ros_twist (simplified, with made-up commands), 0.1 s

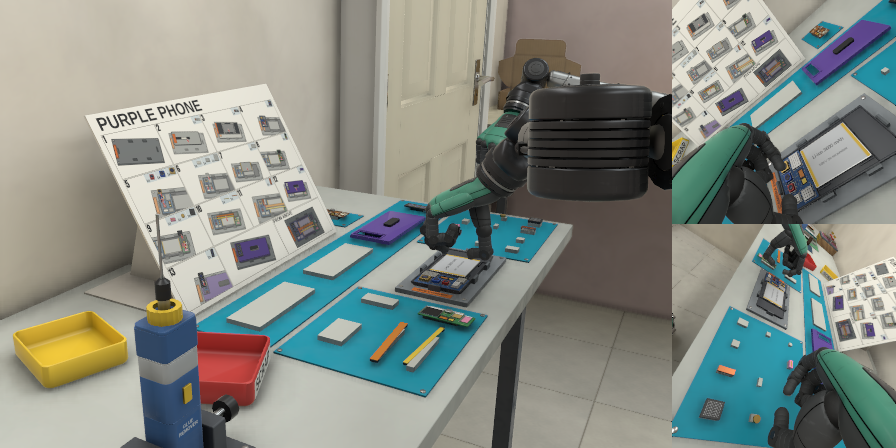R 552 -316 927, 0 -1 -100, 28 96 -1, 7, tips 17 31 106, 18 63 108, 6 43 74, -10 40 66, -22 39 60. L 522 41 901, 0 0 -100, -100 -1 0, 18, tips 16 -20 107, 18 -63 108, 7 -44 75, -10 -40 66, -21 -39 59. Base. Camera 216 945 1263, 46 -83 -31, -87 -49 1

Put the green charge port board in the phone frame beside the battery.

right_twist: {linear: {x: 0.000, y: 0.000, z: 0.000}, angular: {x: 0.00, y: 0.00, z: 0.00}}
right_gripper: {position: 0.007}
right_thumb: {thumb_x: 0.000, thumb_y: 0.000, thumb_z: 0.000}
right_index: {index_x: 0.000, index_y: 0.000, index_z: 0.000}
right_middle: {middle_x: 0.000, middle_y: 0.000, middle_z: 0.000}
right_ring: {ring_x: 0.000, ring_y: 0.000, ring_z: 0.000}
right_little: {little_x: 0.000, little_y: 0.000, little_z: 0.000}
left_twist: {linear: {x: -0.024, y: 0.079, z: -0.006}, angular: {x: -0.01, y: -0.01, z: -0.05}}
left_gripper: {position: 0.008}
left_thumb: {thumb_x: 0.003, thumb_y: -0.028, thumb_z: -0.001}
left_index: {index_x: 0.000, index_y: 0.000, index_z: 0.000}
left_middle: {middle_x: 0.000, middle_y: 0.000, middle_z: 0.000}
left_ring: {ring_x: 0.000, ring_y: 0.000, ring_z: 0.000}
left_little: {little_x: 0.000, little_y: 0.000, little_z: 0.000}
cmd_vel: {linear: {x: 0.000, y: 0.000}, angular: {z: 0.00}}
